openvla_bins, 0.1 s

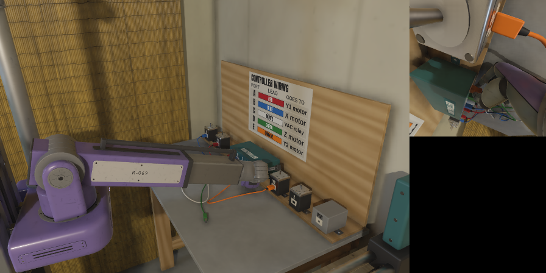R 203 153 1331, -4 -39 92, 1 92 39, 0, tips 12 42 120, 15 64 122, 7 33 70, -8 29 64, -17 31 57. Base. Camera 716, -4 -92 -39

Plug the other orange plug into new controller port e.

128 128 128 128 128 128 1 128 128 128 128 128 128 128 128 128 128 128 128 128 128 128 128 128 128
